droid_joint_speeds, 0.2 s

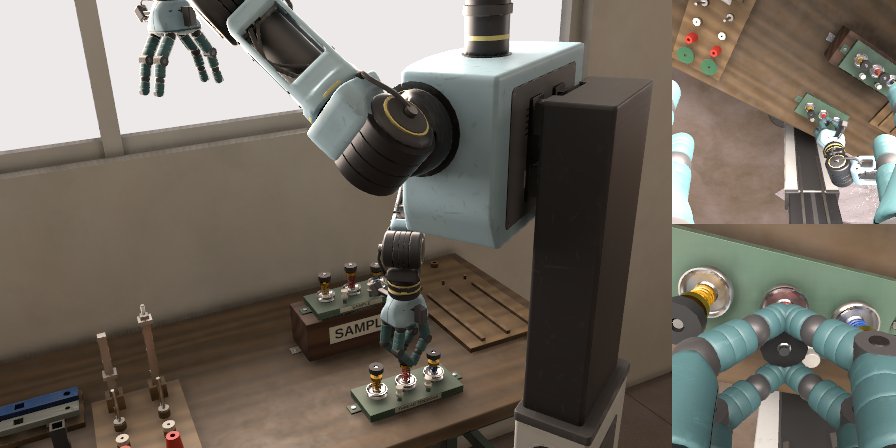R joints 60 19 -121 113 44 -70 -142, 213 -37 86, 0 0 -100, -28 -96 0, 0, tips 19 -2 129, 19 4 129, -19 4 129, -19 -4 130. L joints 131 5 -128 43 -40 101 -62, 559 116 606, 0 0 -100, 0 -100 0, 112, tips 19 66 131, 19 -66 131, -19 -66 131, -19 66 131. Torso joints 832. Base. Camera -323 847 777, 57 -73 -37, -80 -59 -5

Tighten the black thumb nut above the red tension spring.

[-0.46, 0.22, 0.44, 0.01, -0.24, -0.28, 1.75, 1.00, -0.002, 0.007, -0.005, 0.000, -0.016, -0.007, 0.000, -0.015, -0.006, 0.000, 0.015, -0.006, 0.00, 0.00, 0.00, 0.00, 0.00, 0.00, 0.00, 0.00, 0.000, 0.000, 0.000, 0.000, 0.000, 0.000, 0.000, 0.000, 0.000, 0.000, 0.000, 0.000, 0.000, 0.000, 0.000, 0.00]
